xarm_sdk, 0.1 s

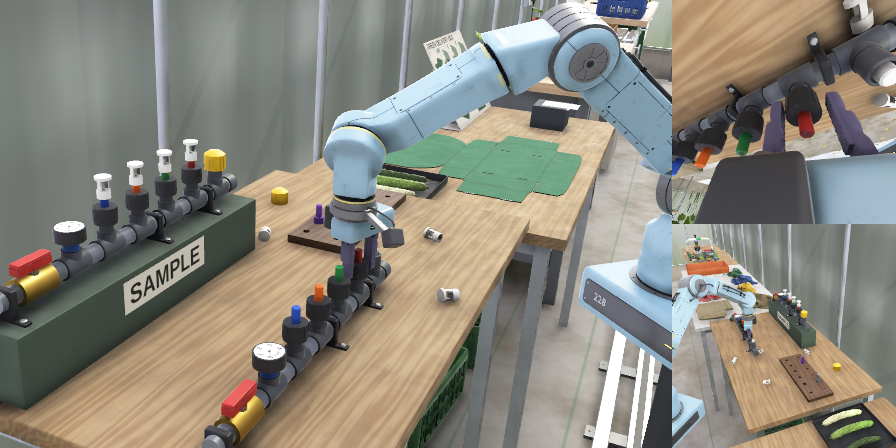R 665 -65 83, 0 0 -100, -88 -47 0, 42. Base. Camera 1078 882 571, -35 -86 -37, -93 36 5
arm.set_servo_cartesian([665.1, -64.8, 83.1, -179.9, -0.1, -62.1])
arm.set_gripper_position(492)
base.move(0.0, 0.0, 0.0)

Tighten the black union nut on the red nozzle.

arm.set_servo_cartesian([659.2, -58.0, 83.1, -179.9, -0.1, -35.1])
base.move(-0.1, -0.1, 0.0)
